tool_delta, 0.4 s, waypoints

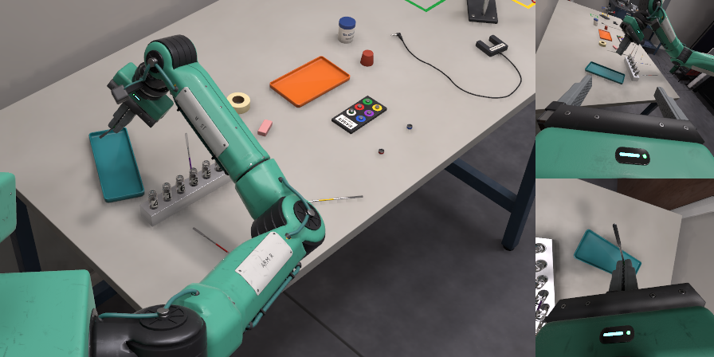R -250 1135 1272, -53 84 9, -74 -51 44, 2. L -524 1049 1146, 90 27 34, 39 -17 -91, 110. Camera 1275, 2 71 71, 100 -3 0

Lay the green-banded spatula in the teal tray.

R487490538527492457498 L500500500500500500500
